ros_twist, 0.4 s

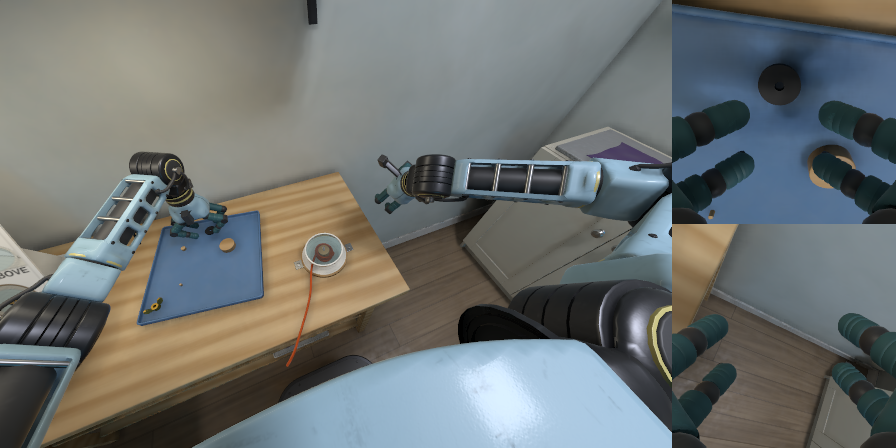R 482 -337 111, 62 -16 -76, 34 -82 45, 66, tips 19 -41 126, 19 41 125, -19 41 125, -19 -41 126. L 592 177 31, 0 0 -100, -2 -100 0, 36, tips 19 26 111, 19 -26 111, -19 -26 111, -19 26 111. Base. Camera 123 -28 552, 56 -22 -80, -36 -93 0

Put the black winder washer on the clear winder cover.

right_twist: {linear: {x: 0.000, y: 0.000, z: 0.000}, angular: {x: 0.00, y: 0.00, z: 0.00}}
right_gripper: {position: 0.066}
right_thumb: {thumb_x: 0.000, thumb_y: 0.000, thumb_z: 0.000}
right_index: {index_x: 0.000, index_y: 0.000, index_z: 0.000}
right_middle: {middle_x: 0.000, middle_y: 0.000, middle_z: 0.000}
right_ring: {ring_x: 0.000, ring_y: 0.000, ring_z: 0.000}
left_twist: {linear: {x: -0.001, y: 0.002, z: -0.009}, angular: {x: 0.00, y: 0.00, z: 0.00}}
left_gripper: {position: 0.036}
left_thumb: {thumb_x: 0.000, thumb_y: 0.000, thumb_z: 0.000}
left_index: {index_x: 0.000, index_y: 0.000, index_z: 0.000}
left_middle: {middle_x: 0.000, middle_y: 0.000, middle_z: 0.000}
left_ring: {ring_x: 0.000, ring_y: 0.000, ring_z: 0.000}
cmd_vel: {linear: {x: 0.000, y: 0.000}, angular: {z: 0.000}}
